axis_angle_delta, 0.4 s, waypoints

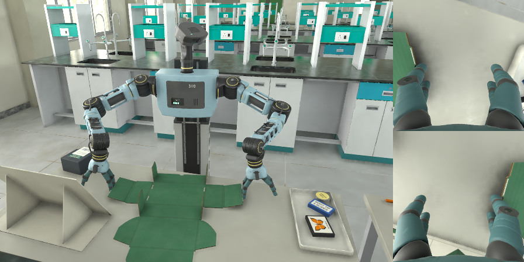R 501 -341 30, 1 -18 -98, -3 98 -18, 112, tips 19 -66 131, 19 65 132, -19 65 131, -19 -66 131. L 479 368 31, -1 17 -98, -3 98 17, 112, tips 19 66 131, 19 -65 131, -19 -65 131, -19 66 131. Base. Camera 1546 243 771, -91 -12 -40, -13 99 -1

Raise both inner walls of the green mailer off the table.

right position: -0.1 1.8 1.7; rotation: 1.00 0.05 -0.01 13.8; thumb: 0.0 0.0 0.0; index: 0.0 0.2 0.0; middle: 0.0 0.2 0.0; ring: 0.0 0.0 0.0
left position: 0.1 -1.9 1.7; rotation: -1.00 -0.05 -0.02 13.8; index: 0.0 -0.2 0.0; middle: 0.0 -0.2 0.0; ring: 0.0 0.0 0.0
base: 0.0 0.0 0.0
